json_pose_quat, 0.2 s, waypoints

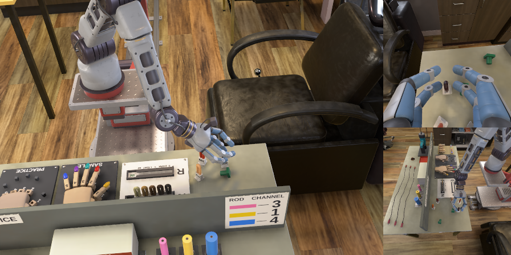R 692 440 65, 4 75 -66, 100 -7 -1, 22, tips 18 -19 146, 18 19 146, -18 19 146, -18 -18 146. Camera 1620 322 1077, -72 1 -69, 6 100 -5
{"arm": {"position": [0.692, 0.440, 0.065], "rotation": [0.287, -0.667, -0.619, -0.300], "gripper": 0.022, "thumb": [0.018, -0.019, 0.146], "index": [0.018, 0.019, 0.146], "middle": [-0.018, 0.019, 0.146], "ring": [-0.018, -0.018, 0.146]}}

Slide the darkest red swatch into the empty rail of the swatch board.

{"arm": {"position": [0.693, 0.440, 0.060], "rotation": [0.286, -0.667, -0.619, -0.300], "ring": [-0.018, -0.019, 0.146]}}
